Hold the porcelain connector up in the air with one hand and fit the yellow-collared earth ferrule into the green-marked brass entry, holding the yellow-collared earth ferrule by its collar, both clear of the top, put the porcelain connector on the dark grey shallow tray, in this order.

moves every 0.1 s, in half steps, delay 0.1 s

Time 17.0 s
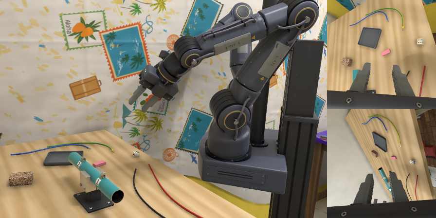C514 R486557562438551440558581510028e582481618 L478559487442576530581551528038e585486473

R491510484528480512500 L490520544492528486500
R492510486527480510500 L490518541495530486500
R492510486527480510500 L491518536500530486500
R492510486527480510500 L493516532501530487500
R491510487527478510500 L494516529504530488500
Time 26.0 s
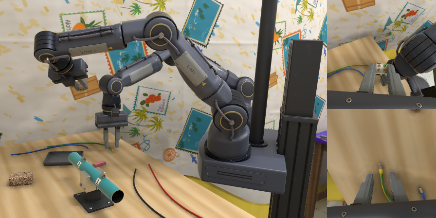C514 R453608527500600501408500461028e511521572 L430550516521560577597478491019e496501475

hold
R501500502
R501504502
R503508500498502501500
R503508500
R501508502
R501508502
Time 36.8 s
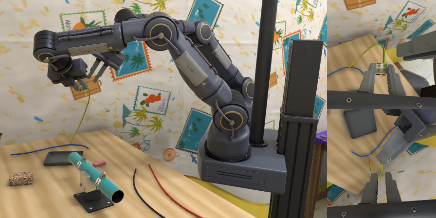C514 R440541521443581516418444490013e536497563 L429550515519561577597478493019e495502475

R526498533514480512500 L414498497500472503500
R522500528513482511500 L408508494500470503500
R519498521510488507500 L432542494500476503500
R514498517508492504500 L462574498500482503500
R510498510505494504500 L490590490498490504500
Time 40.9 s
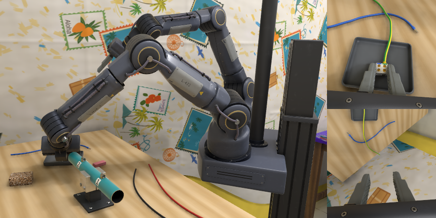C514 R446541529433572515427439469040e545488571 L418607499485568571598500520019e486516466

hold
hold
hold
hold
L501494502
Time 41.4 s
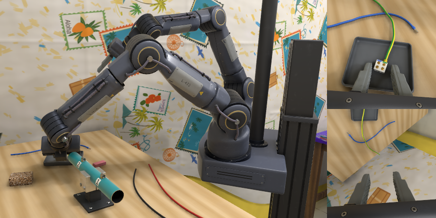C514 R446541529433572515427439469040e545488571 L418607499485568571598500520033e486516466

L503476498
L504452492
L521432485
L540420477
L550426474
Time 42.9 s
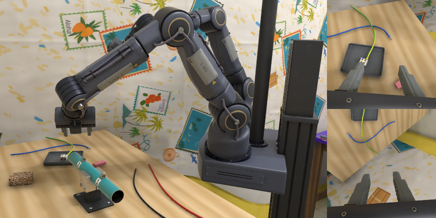C514 R446541529433572515427439469040e545488571 L432582490485569571598500521060e504498464

hold
hold
hold
hold
hold
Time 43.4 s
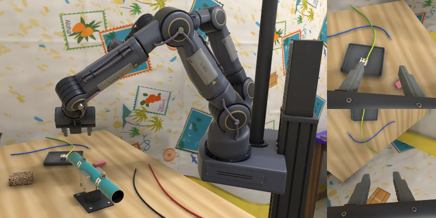C514 R446541529433572515427439469040e545488571 L432582490485569571598500521060e504498464

done
